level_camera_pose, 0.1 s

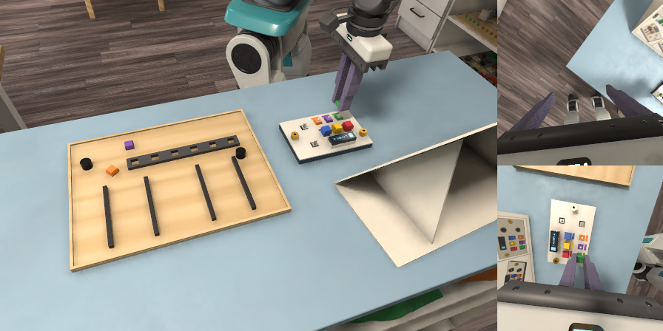R 214 485 604, -1 100 1, -32 -1 95, 17. L 519 319 902, 0 100 0, -41 0 -91, 128. Base. Camera 552, 2 76 65, 100 -3 0
R554621401499600501468499595017 L630580476500600500459500409128 B500500500

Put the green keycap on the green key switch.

R554625401500600500469499595000
